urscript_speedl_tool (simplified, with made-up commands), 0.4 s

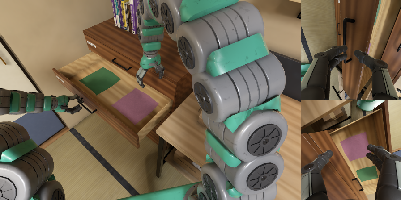R 2 541 582, 0 100 0, -88 0 -48, 85, tips 0 -54 146, 12 47 147, -12 47 147. L -399 731 587, 46 71 54, 46 -71 54, 16, tips 0 17 145, 12 -16 146, -12 -16 146. Camera 1488, 0 76 65, 100 0 0

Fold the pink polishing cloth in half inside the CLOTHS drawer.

right: speedl(in_tool([-0.011, 0.061, 0.031, -0.01, -0.01, -0.44]), a=5)
right: rq_move(129)
right: set_thumb([0.000, 0.026, 0.001])
right: set_index([0.000, -0.015, 0.000])
right: set_middle([0.000, -0.015, 0.000])
left: speedl(in_tool([-0.060, 0.174, -0.032, 0.16, 0.00, 0.01]), a=5)
left: rq_move(144)
left: set_thumb([0.000, 0.028, 0.001])
left: set_index([0.000, -0.025, 0.002])
left: set_middle([0.000, -0.025, 0.003])
